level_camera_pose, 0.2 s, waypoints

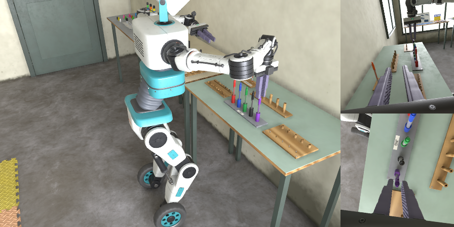R 399 732 1283, 0 100 0, 87 0 49, 20. L 224 647 1840, 51 24 -83, -85 0 -52, 26. Base. Camera 890, -2 54 84, 100 4 0
R600683571500600500587500549020 L556662710551524417415500448026 B500500500

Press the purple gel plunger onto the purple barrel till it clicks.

hold
